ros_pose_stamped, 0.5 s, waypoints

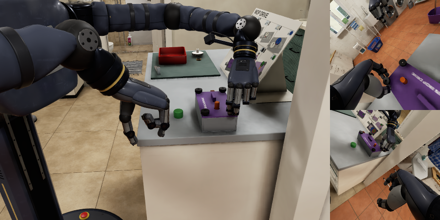R 452 -107 1006, 0 0 -100, 69 72 0, 27, tips 15 17 124, 15 75 125, 6 43 74, -10 41 66, -21 39 59. L 586 172 951, 0 0 -100, -7 100 0, 23, tips 15 -28 124, 24 -65 125, 6 -66 126, -10 -40 66, -22 -39 60. Base. Camera 655 -510 1286, -33 83 -45, 93 35 -4
right_pose: {position: {x: 0.4523, y: -0.1067, z: 1.0063}, orientation: {x: 0.373, y: 0.928, z: 0.000, w: 0.001}}
right_gripper: {position: 0.0268}
right_thumb: {thumb_x: 0.0153, thumb_y: 0.0175, thumb_z: 0.1244}
right_index: {index_x: 0.0152, index_y: 0.0754, index_z: 0.1252}
right_middle: {middle_x: 0.0065, middle_y: 0.0431, middle_z: 0.0737}
right_ring: {ring_x: -0.0098, ring_y: 0.0406, ring_z: 0.0656}
right_little: {little_x: -0.0215, little_y: 0.0393, little_z: 0.0594}
left_pose: {position: {x: 0.5858, y: 0.1717, z: 0.9514}, orientation: {x: 0.037, y: -0.999, z: 0.000, w: 0.002}}
left_gripper: {position: 0.0230}
left_thumb: {thumb_x: 0.0147, thumb_y: -0.0276, thumb_z: 0.1243}
left_index: {index_x: 0.0239, index_y: -0.0654, index_z: 0.1253}
left_middle: {middle_x: 0.0063, middle_y: -0.0659, middle_z: 0.1255}
left_ring: {ring_x: -0.0100, ring_y: -0.0405, ring_z: 0.0662}
left_little: {little_x: -0.0215, little_y: -0.0393, little_z: 0.0596}
base: {forward: 0.0000, left: 0.0000, turn_left: 0.000}

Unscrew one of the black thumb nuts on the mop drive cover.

right_gripper: {position: 0.0266}
right_thumb: {thumb_x: 0.0152, thumb_y: 0.0176, thumb_z: 0.1244}
right_index: {index_x: 0.0152, index_y: 0.0752, index_z: 0.1252}
right_middle: {middle_x: 0.0065, middle_y: 0.0434, middle_z: 0.0735}
right_little: {little_x: -0.0211, little_y: 0.0385, little_z: 0.0589}
left_pose: {position: {x: 0.5860, y: 0.1721, z: 0.9512}, orientation: {x: 0.045, y: -0.999, z: -0.001, w: -0.002}}
left_gripper: {position: 0.0031}
left_thumb: {thumb_x: 0.0157, thumb_y: -0.0393, thumb_z: 0.1217}
left_index: {index_x: 0.0232, index_y: -0.0584, index_z: 0.1238}
left_middle: {middle_x: 0.0064, middle_y: -0.0572, middle_z: 0.1233}
left_ring: {ring_x: -0.0100, ring_y: -0.0405, ring_z: 0.0642}
left_little: {little_x: -0.0205, little_y: -0.0393, little_z: 0.0576}
